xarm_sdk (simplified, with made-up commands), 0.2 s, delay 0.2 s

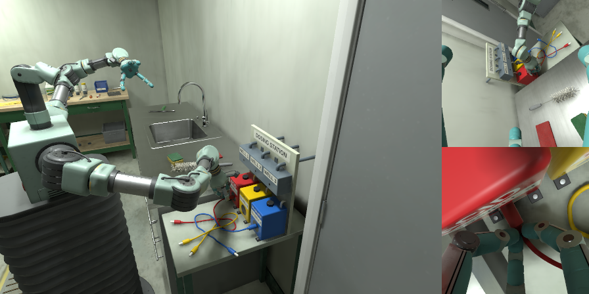R 613 -266 898, 32 -8 -94, -92 -27 -29, 1, tips 0 -4 141, 13 10 146, -4 3 148. L 445 197 1391, 2 -93 -38, -89 16 -43, 142, tips 0 82 147, 71 -41 147, -71 -41 147. Base. Camera 51 -1006 1580, 54 73 -42, 80 -60 -2
right.set_servo_cartesian([612.5, -265.5, 898.4, -163.2, -9.2, -76.6])
right.set_gripper_position(4)
right.move_thumb(0.0, -3.9, 141.4)
right.move_index(12.6, 9.7, 146.3)
right.move_middle(-4.3, 2.9, 148.1)
left.set_servo_cartesian([445.2, 197.4, 1391.3, -130.9, -55.0, -143.5])
left.set_gripper_position(850)
left.move_thumb(0.0, 82.0, 146.6)
left.move_index(71.1, -41.0, 146.5)
left.move_middle(-71.1, -41.0, 146.5)
base.move(0.0, 0.0, 0.0)

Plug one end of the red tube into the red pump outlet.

right.set_servo_cartesian([612.1, -267.0, 900.8, -163.1, -9.3, -76.6])
right.set_gripper_position(127)
right.move_thumb(0.0, -19.9, 146.4)
right.move_index(17.5, 9.9, 146.2)
right.move_middle(-17.4, 10.4, 146.3)
left.set_servo_cartesian([445.8, 197.3, 1391.0, -130.9, -54.9, -143.5])
base.move(-0.2, 0.0, 0.0)
